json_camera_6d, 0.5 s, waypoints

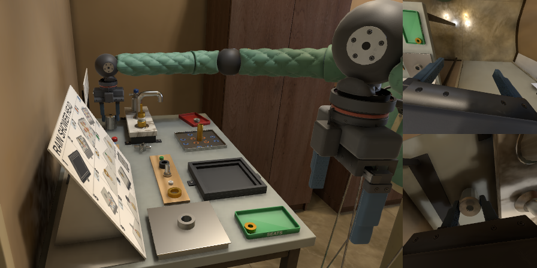R -362 -64 1280, -4 92 38, 96 -6 26, 44. L 180 93 429, -4 92 38, 9 38 -92, 110. Base. Camera 493, 5 -92 -38
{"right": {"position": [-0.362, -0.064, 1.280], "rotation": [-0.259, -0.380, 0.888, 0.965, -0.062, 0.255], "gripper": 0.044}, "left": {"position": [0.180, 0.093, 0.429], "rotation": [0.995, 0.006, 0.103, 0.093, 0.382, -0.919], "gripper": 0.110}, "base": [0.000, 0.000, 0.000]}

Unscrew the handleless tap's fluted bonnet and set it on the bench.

{"right": {"position": [-0.362, -0.056, 1.282], "rotation": [-0.260, -0.382, 0.887, 0.965, -0.059, 0.257], "gripper": 0.060}, "left": {"position": [0.181, 0.093, 0.429], "rotation": [0.995, 0.006, 0.103, 0.093, 0.382, -0.920], "gripper": 0.110}, "base": [0.000, 0.000, 0.000]}
